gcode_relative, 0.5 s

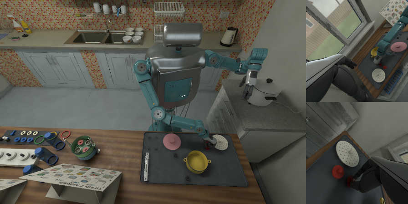R 463 143 28, 17 -6 -98, 52 85 4, 1, tips 15 35 124, 16 58 125, 7 44 68. L 319 340 402, 0 0 -100, -88 48 0, 96, tips 15 12 123, 21 -106 124, 4 -106 125. Base. Camera 779 -350 991, -65 17 -74, 25 97 0

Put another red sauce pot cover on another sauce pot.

T1 G91 G1 X-20.0 Y-61.3 Z40.4 A0.2 B0.4 C-4.4 S0.3
T1 M100 (thumb) -0.2 -3.2 0.3
T1 M100 (index) -0.2 3.2 0.8
T1 M100 (middle) 0.1 1.2 -2.6
